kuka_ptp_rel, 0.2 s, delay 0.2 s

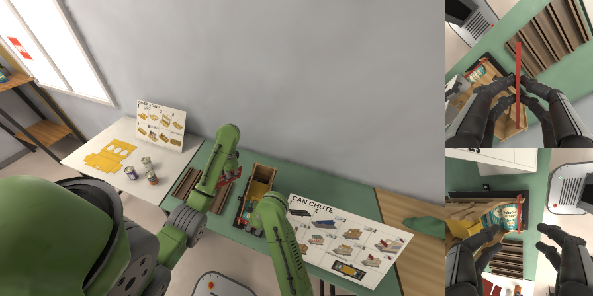R joints -32 -41 70 78 39 -115 -109, 387 1 181, 19 13 -97, -98 1 -19, 61, tips 19 -39 146, 18 39 147, -18 38 146, -18 -38 146. L joints -5 -7 61 67 75 -165 -50, 507 164 259, 4 0 -100, 64 77 2, 0, tips 19 7 147, 18 -9 147, -18 -9 147, -18 7 146. Torso joints 837. Base. Camera 105 30 885, 64 26 -73, 37 -93 0

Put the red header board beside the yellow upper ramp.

R: PTP_REL {A1 0.41, A2 -2.80, A3 -4.19, A4 3.54, A5 -3.74, A6 8.35, A7 -3.78}
R: GRIP(62.3)
L: PTP_REL {A1 -2.99, A2 -0.58, A3 4.47, A4 -3.82, A5 0.12, A6 0.07, A7 -4.91}
L: GRIP(0.5)
